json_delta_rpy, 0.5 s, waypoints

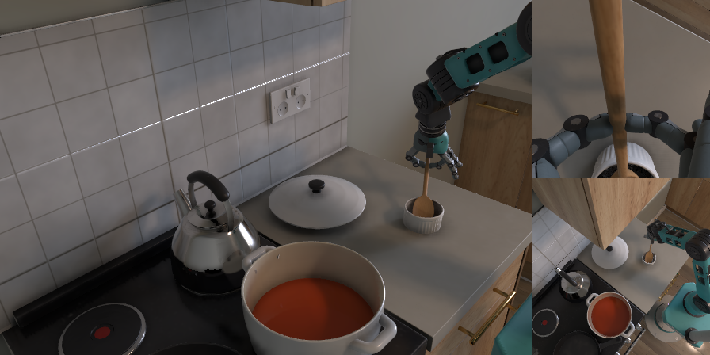R 474 -147 90, 11 -26 -96, -87 -49 3, 5, tips 0 -12 107, 19 73 119, 0 7 109, -19 65 122. Camera -37 840 693, 65 -57 -50, -68 -73 -5

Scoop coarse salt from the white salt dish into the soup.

{"arm": {"position": {"x": 8.8, "y": -15.6, "z": -8.9}, "rotation": {"roll": 12.2, "pitch": 6.2, "yaw": 0.7}, "grip": 0.00, "thumb": {"thumb_x": 0.0, "thumb_y": 14.7, "thumb_z": -10.0}, "index": {"index_x": 0.0, "index_y": 1.8, "index_z": -1.2}, "middle": {"middle_x": 0.0, "middle_y": -24.9, "middle_z": -21.3}, "ring": {"ring_x": 0.0, "ring_y": -0.3, "ring_z": 0.1}}}
